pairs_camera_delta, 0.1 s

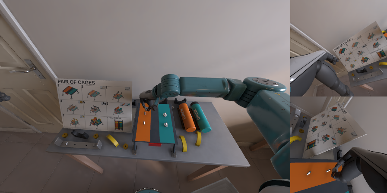R 6 61 533, 0 73 68, -70 -49 52, 6, tips 16 31 124, 16 59 126, 7 45 63. L -370 40 218, 0 73 68, 26 66 -71, 96, tips 15 12 123, 21 -106 124, 4 -106 125. Base. Head -15 43. Camera 1329, 0 -73 -68

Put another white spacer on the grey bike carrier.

R: position x=-11 y=+8 z=+3 rotation rx=+0.0 ry=-2.2 rz=-2.0 grip=-6 thumb thumb_x=+3 thumb_y=+11 thumb_z=-4 index index_x=+1 index_y=-11 index_z=-4 middle middle_x=+0 middle_y=+0 middle_z=+0 | L: position x=+0 y=+0 z=+0 | base forward=+0 left=+0 turn_left=+0.0
